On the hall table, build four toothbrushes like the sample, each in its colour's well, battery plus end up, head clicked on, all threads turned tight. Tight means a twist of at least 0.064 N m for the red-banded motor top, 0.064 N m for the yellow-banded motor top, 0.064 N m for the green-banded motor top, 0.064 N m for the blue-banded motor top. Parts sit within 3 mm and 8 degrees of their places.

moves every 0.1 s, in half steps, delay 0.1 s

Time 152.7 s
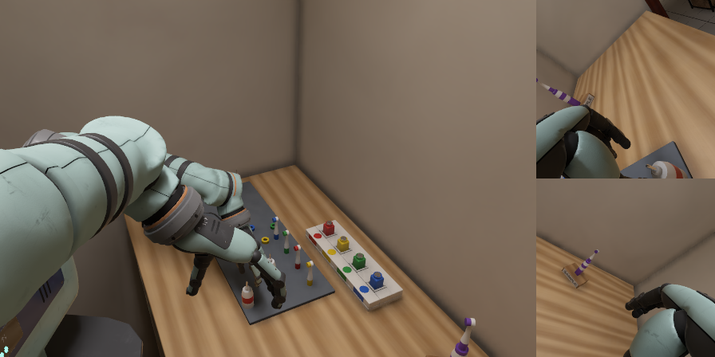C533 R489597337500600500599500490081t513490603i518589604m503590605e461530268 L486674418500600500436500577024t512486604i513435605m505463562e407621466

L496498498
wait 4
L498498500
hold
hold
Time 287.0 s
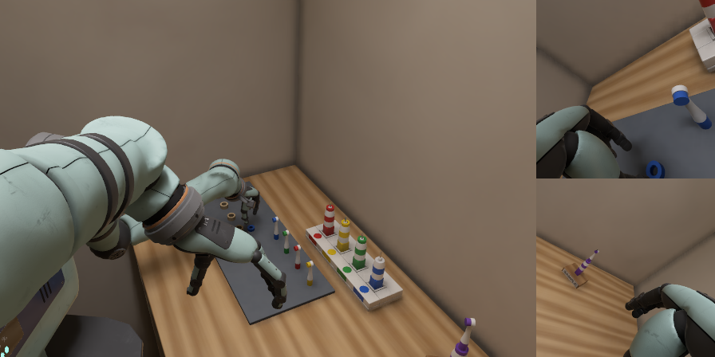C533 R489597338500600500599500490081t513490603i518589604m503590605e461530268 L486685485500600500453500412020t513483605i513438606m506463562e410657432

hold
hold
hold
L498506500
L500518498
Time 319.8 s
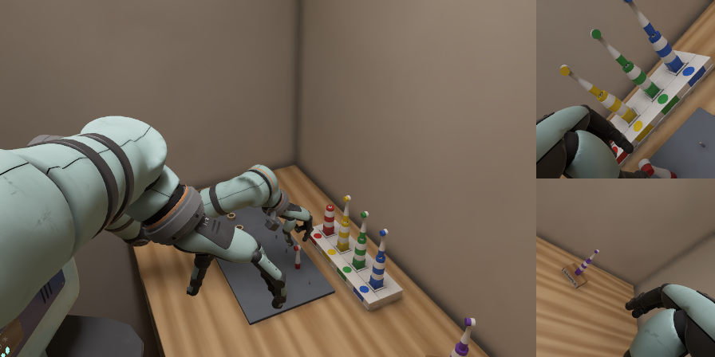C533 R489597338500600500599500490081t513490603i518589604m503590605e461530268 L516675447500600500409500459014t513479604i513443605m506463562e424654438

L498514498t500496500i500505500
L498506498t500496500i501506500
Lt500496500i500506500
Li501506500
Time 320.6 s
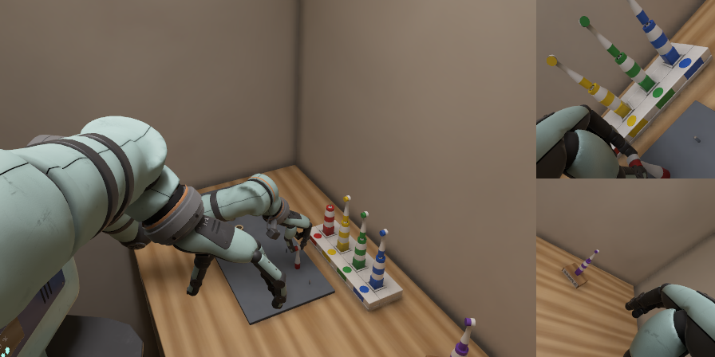C533 R489597338500600500599500490081t513490603i518589604m503590605e461530268 L516678447500600500409500458004t513474605i514452606m506463562e423654437

L498476500i502512495m500500497
L498458498t501486496i502513495m500500497
L500436502
L505418507m500500497
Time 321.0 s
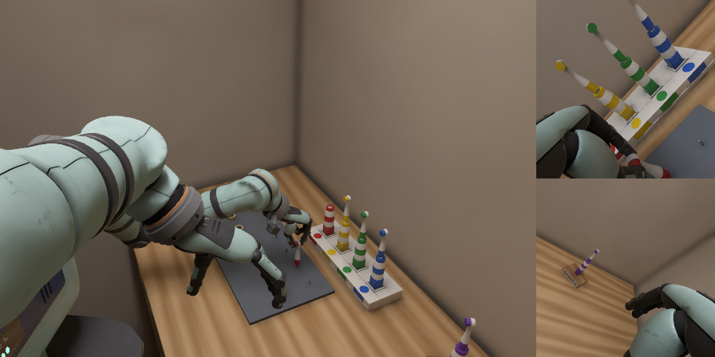C533 R489597338500600500599500490081t513490603i518589604m503590605e461530268 L516672447500600500409500458002t513473604i513452605m506463558e426653439

L514412516
L523414527500502500500
L533422540m500500498
L540434551
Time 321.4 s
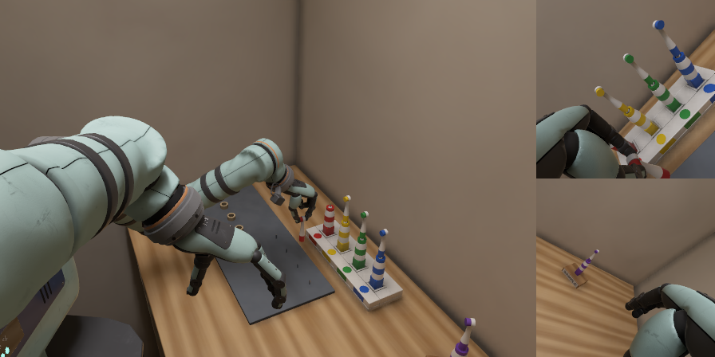C533 R489597337500600500599500490081t513490603i518589604m503590605e461530268 L520654452500600500409500459002t513472604i513452605m506463556e437646444

L547452560
L552466567500502498500m500499498
L551478563
L543488556
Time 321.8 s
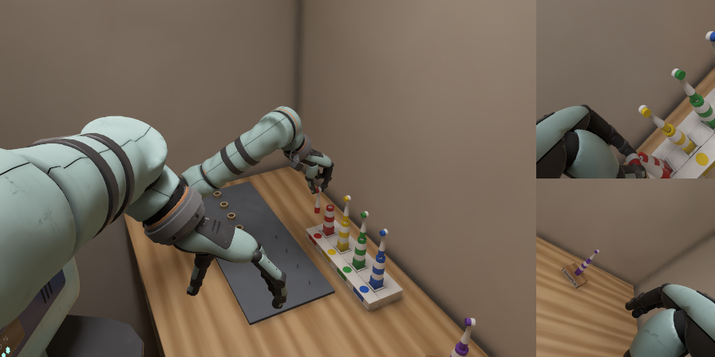C533 R489597338500600500599500490081t513490603i518589604m503590605e461530268 L531645466500600499408499460003t513472604i513452605m506462553e448636449

L531498540
L517504524
L507502511
hold
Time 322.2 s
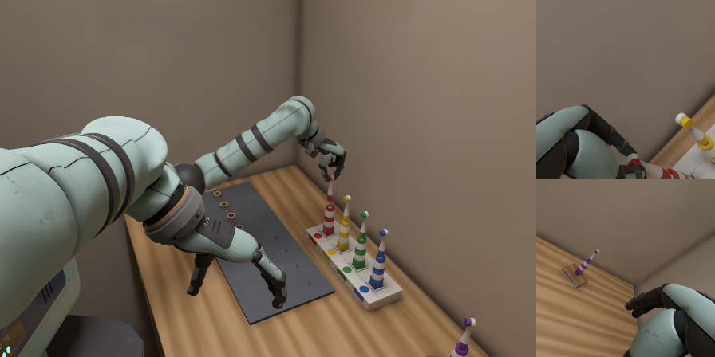C533 R489597338500600500599500490081t513490603i518589604m503590605e461530268 L538645474500600500408500460003t513472604i513452605m506462553e452633450

hold
hold
L498502498502498500500
L500506496502496498500
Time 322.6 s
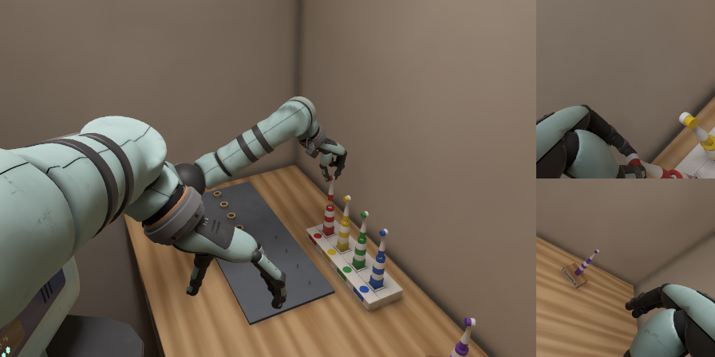C533 R489597338500600500599500490081t513490603i518589604m503590605e461530268 L538646474500600500409500459003t513472604i513452605m506462553e451633450

L500508496500496498500
L498508498
L496504500
hold
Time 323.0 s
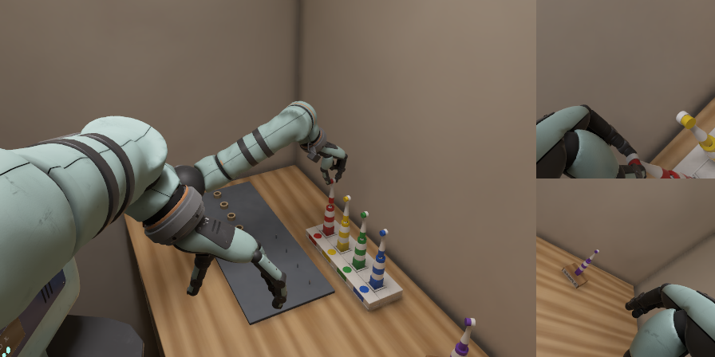C533 R489597338500600500599500490081t513490603i518589604m503590605e461530268 L538648474501600501409501458003t513472604i513452605m506462553e451634449

hold
hold
L498500498t503481492i504520491
L498506498500502498500t503477490i504523489
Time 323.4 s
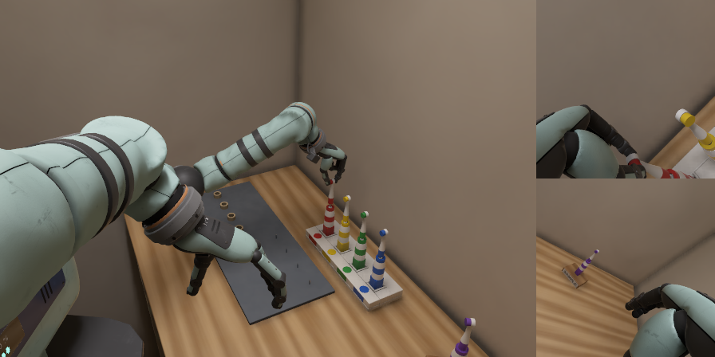C533 R489597338500600500599500490081t513490603i518589604m503590605e461530268 L538648474501600501409501458003t513472604i513452605m506462553e451634449

L498510498
L496512498i504524488
L498514500i504524488
L500514500
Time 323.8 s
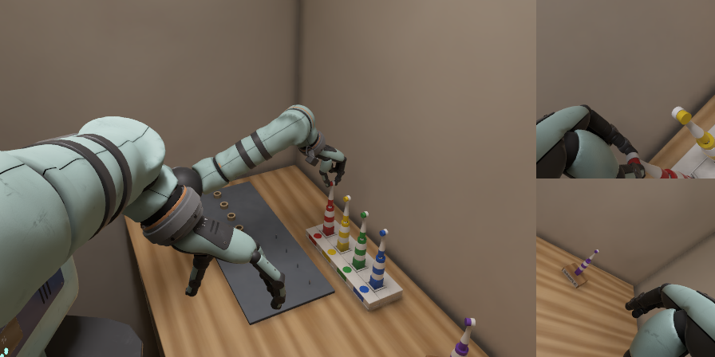C533 R489597337500600500599500490081t513490603i518589604m503590605e461530268 L538650474502600501409502458002t512471604i514452605m506462553e450635449

hold
Lt503483494i503518492
L496500500t501494498i501506498
L498494500t500501500i500499500
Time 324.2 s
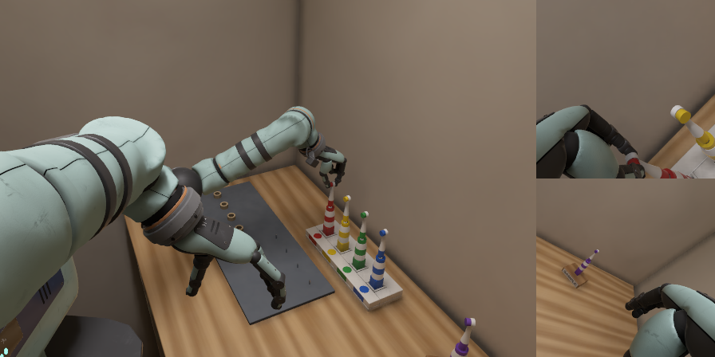C533 R489597337500600500599500490081t513490603i518589604m503590605e461530268 L538650474502600501409502458002t512472604i515452606m506462553e450635449

L498492498t500501500i499499500
L498490498t500501500i500499500
Lt500502500i500498500
L497490496t500505500i499493500m500500501
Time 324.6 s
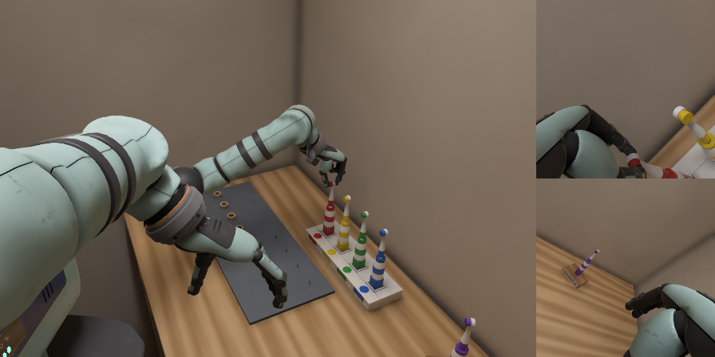C533 R489597338500600500599500490081t513490603i518589604m503590605e461530268 L538650474501600500409502458006t512474604i514449606m506462553e450635449

Lt500506500i499493499m500499503
Lt500503500m500501504
Li500498500m500502506
Lt501500500m500500505
